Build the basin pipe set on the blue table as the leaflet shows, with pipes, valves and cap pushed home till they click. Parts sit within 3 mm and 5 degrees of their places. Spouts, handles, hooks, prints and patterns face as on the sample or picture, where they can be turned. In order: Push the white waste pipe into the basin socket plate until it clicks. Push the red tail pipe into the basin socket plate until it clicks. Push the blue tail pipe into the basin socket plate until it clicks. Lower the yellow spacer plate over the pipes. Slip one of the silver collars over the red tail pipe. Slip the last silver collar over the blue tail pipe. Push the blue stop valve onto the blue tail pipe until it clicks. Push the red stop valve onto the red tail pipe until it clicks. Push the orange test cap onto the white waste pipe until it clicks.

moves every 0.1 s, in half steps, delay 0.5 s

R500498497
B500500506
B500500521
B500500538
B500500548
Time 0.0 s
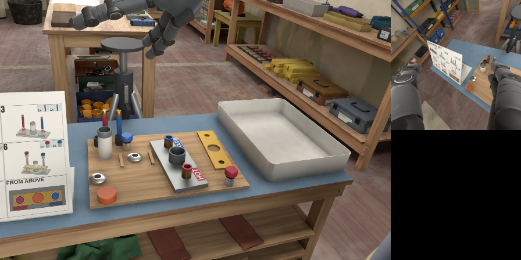C530 R470541405425561526556538574152t500408677i515590678m485590678e600486469

B500500548
B500500537
B500500518
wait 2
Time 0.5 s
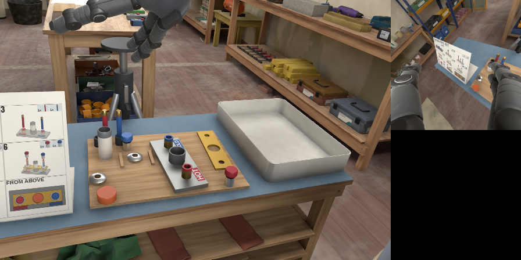C530 R461541391423561518549538579152t500408677i515590678m485590678e584486467

hold
hold
hold
hold
hold
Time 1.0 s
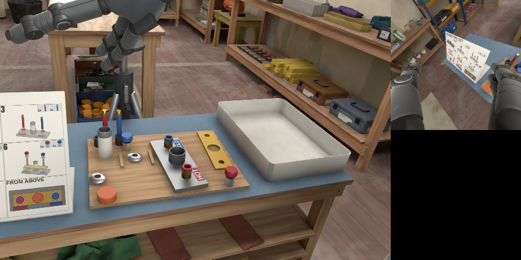C530 R455540380422561513543538582152t500408677i515590678m485590678e573486465

hold
hold
hold
hold
hold
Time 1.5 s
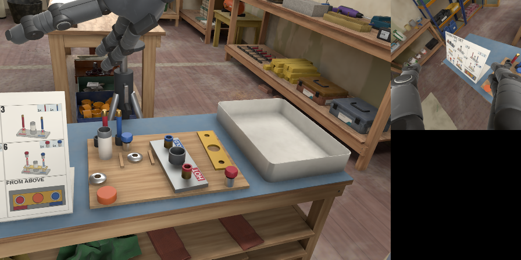C530 R455541380422561513543538582152t500408677i515590678m485590678e573486465

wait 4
R497506517t500504500i500496500m500496500e524490513
R496516541500502497500t500512500i500488500m500488500e540478520
R494524571500504489500e545492526
R490534589500506480500t500510499i500490499m500490499e537508523
R485542599500508472500t500508499i500490499m500490499e525512517
R485544596500510469500t500507500i500489500m500489500e511480503
R487546592500510469500t500506500i500488500m500488500e500460492
R487546592502510467500t500506500i500487500m500487500e492460486
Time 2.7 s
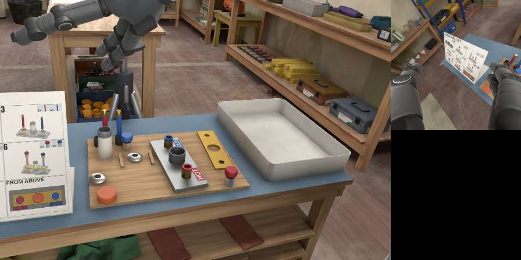C530 R454543386423562514545537581143t500416677i515582679m485582679e579483468

R488554590500510466500t500507500i500488500m500488500e480458477
R487558592500512466500t500508500i500488500m500488500e469470474
R485564585502512467500t500508500i500489500m500489500e455476466
R488574576500510469500t500509500i500495500m500495500e446484460
R491576562502508473500t500509500i500496500m500496500
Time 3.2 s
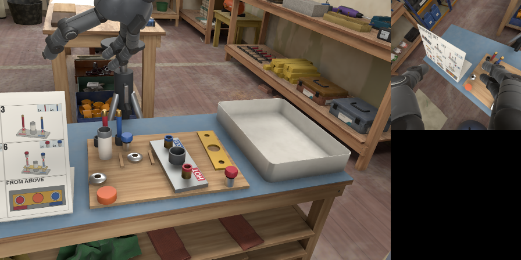C530 R451555412442579519559524577115t500428677i515565678m485565678e581478468

R493576549503508480500t500510500
R496564527t500499500i500498500m500498500
R500548511501502496500t500508499i500491499m500491499
R501522501t500501500i500499500m500499500
Rt500512499i500493499m500493499
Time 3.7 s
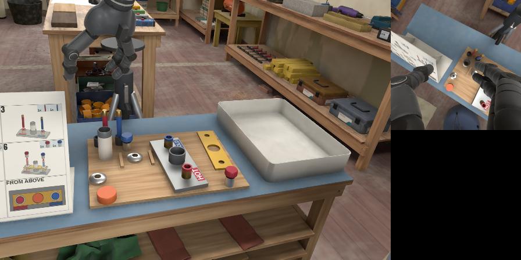C530 R449574435470593523570505571088t500440677i515551678m485551678e570472460

Rt500502500i500504500m500504500
hold
hold
Ri500502501m500502501
hold
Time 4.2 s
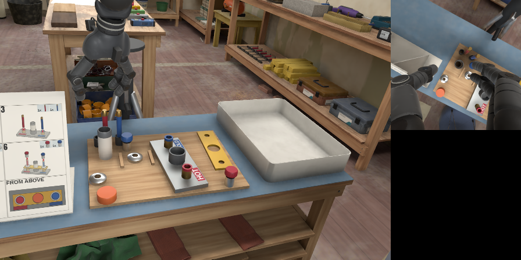C530 R448586441477594524572500569075t500448676i515545678m485545678e566478458

R500496494
hold
R500496494
hold
hold
hold
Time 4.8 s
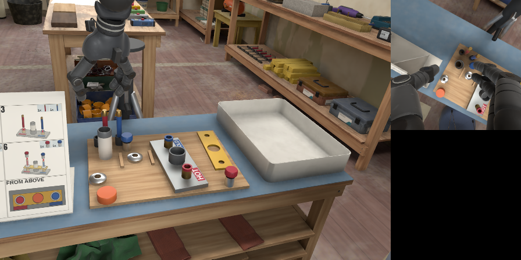C530 R448586441477594524572500569076t500451676i515549678m485549678e566478458

R499490507t500508491i500492490m500492490
R499488516t500512486i500488485m500488485
R498506521t500513484i500487484m500487484
R498536521t500508495i500499501m500499501
R498568518t500506501i500497502m500497502
R500586511t500496503i500498496m500498496
R500588503t500497498i500498493m500498493
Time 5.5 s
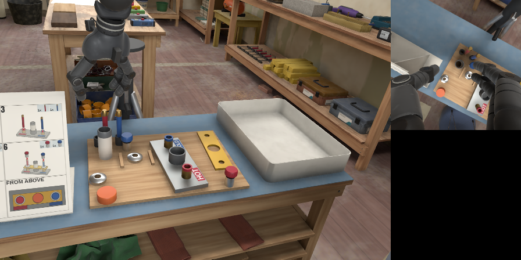C530 R448585442477594524572500569065t500455672i515543674m485543674e567477459

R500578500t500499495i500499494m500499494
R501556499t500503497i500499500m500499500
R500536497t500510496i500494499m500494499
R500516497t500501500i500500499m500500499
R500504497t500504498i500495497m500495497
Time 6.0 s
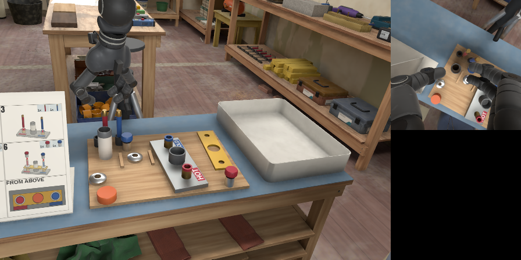C530 R448600447478594524572500569046t500465664i515533664m485533664e565488460

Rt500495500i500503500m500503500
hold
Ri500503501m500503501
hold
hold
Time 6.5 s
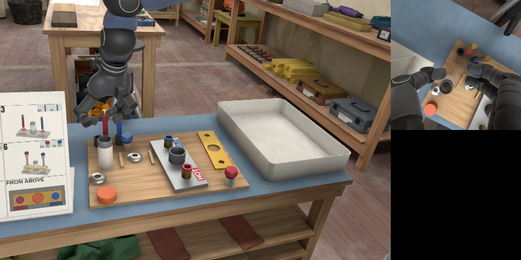C530 R448612447477594524572500569038t500470659i515530661m485530661e565494460

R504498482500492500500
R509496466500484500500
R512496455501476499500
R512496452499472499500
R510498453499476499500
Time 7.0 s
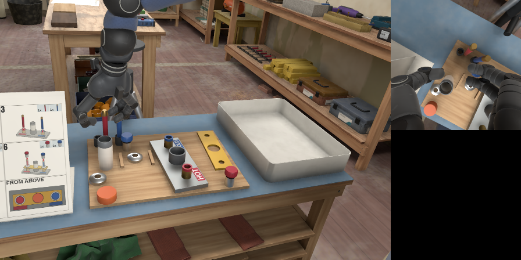C530 R448612447477594524572500569045t500465659i515533660m485533660e565494460

R509498463500484500500
R503498477
hold
R500498497499500499500
hold
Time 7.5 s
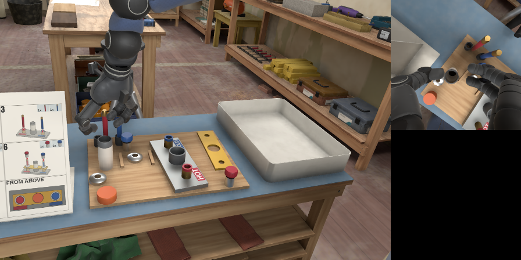C530 R450611438474594520559500581045t500465659i515533660m485533660e566493461

hold
R500512497e496510499
R501528499e492518497
R501538499
R500540500
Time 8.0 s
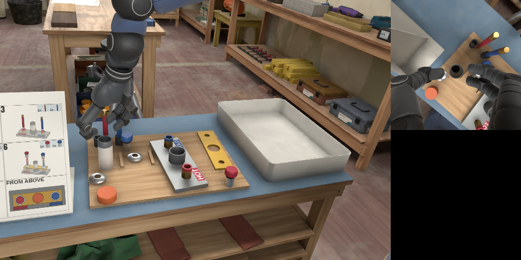C530 R451612434473595518555499584045t500465659i515533660m485533660e567492462

R500534497
R500530497t500502500i500496500m500496500
R501524499t500503500i500495500m500495500
R501516499i500495500m500495500
R501508499t500506500i500495500m500495500
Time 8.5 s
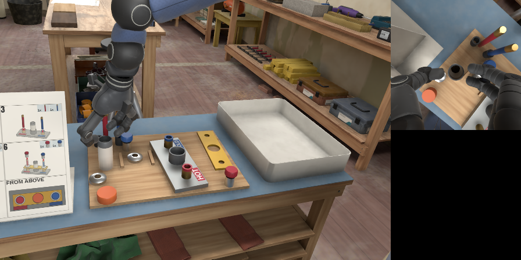C530 R451619435473595518555499584045t500465659i515533660m485533660e566496461

Ri500495500m500495500
Ri500495500m500495500
Rt500498500i500500499m500495500
Rt500504498i500496498m500496498
Rt500511495i500491496m500492496
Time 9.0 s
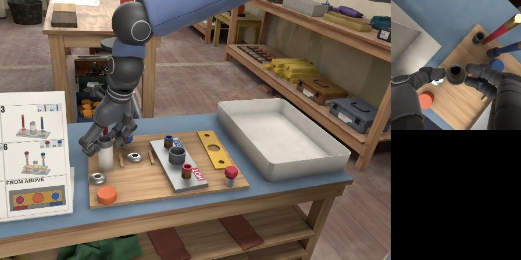C530 R451625434473595518555500584036t500469659i515527660m485527660e565500461

Rt500515493i500489495m500490494
Rt500510496i500492497m500491496
Rt500511496i500491497m500489495
Ri500490497
R500496497
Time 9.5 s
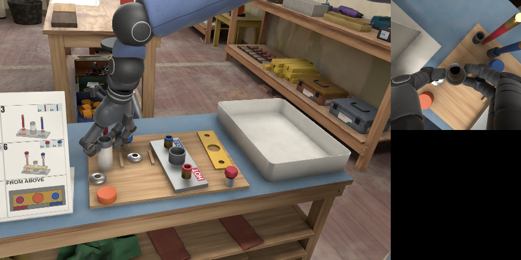C530 R451625435473595518555500584031t500471658i515524660m485524660e565500461

R501484499
R507470499t500512495i500490496m500488494
R531460503i500489496
R558456507501500499500t500513495m500487494
R578458513500500497500t500514494i500488495
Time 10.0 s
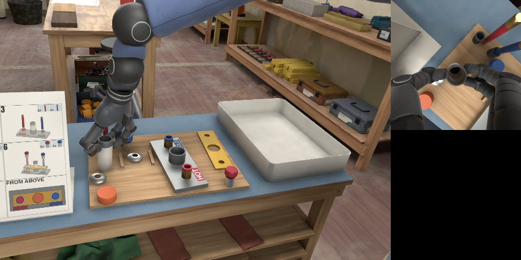C530 R451625434473595518555500584030t500472658i515524660m485525661e565500461

R588460515t500515494i500487495m500485493
R595464516500498494500t500515493i500487494
R596468515m500485492
R595472513500500494500e573472531
R596476515500500494500e573474529
